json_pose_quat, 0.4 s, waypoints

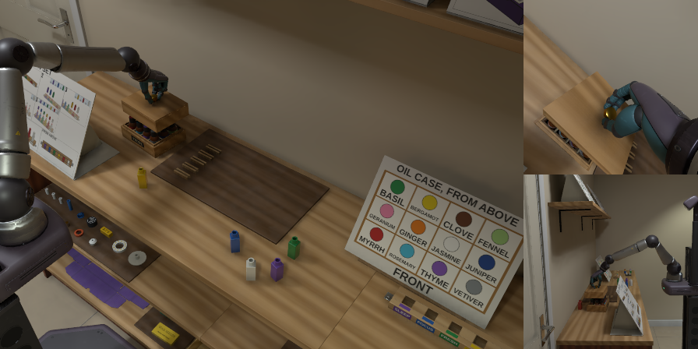R 694 154 169, -1 -1 -100, 99 16 -1, 15, tips 15 31 124, 24 61 125, 6 61 125, -10 42 56, -22 42 51. Base. Camera -330 -1042 1207, 60 43 -67, 59 -80 2
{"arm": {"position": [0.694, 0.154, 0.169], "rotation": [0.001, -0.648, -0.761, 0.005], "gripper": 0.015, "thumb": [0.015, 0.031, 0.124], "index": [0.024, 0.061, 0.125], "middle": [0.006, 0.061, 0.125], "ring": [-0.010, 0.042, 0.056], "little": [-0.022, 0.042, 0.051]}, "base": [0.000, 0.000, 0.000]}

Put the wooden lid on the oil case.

{"arm": {"position": [0.694, 0.155, 0.163], "rotation": [-0.001, -0.647, -0.762, 0.002], "gripper": 0.001, "thumb": [0.018, 0.057, 0.113], "index": [0.022, 0.048, 0.120], "middle": [0.005, 0.048, 0.119], "ring": [-0.011, 0.042, 0.056]}}
